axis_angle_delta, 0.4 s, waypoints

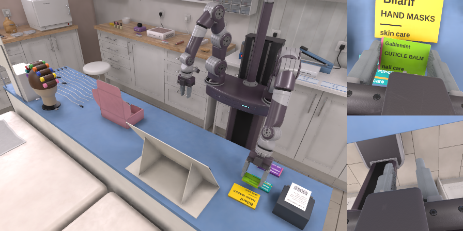R 255 -267 183, -1 0 -100, 0 -100 0, 34. L 499 284 60, 41 0 -91, 1 -100 1, 73. Base. Camera 1254 423 860, -65 -51 -57, -62 78 2

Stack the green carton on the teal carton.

right position: 0.0 0.0 0.0
left position: -2.3 1.5 -0.7; rotation: 0.96 0.28 0.00 0.5; gripper: 6.7
base: 0.0 0.0 0.0
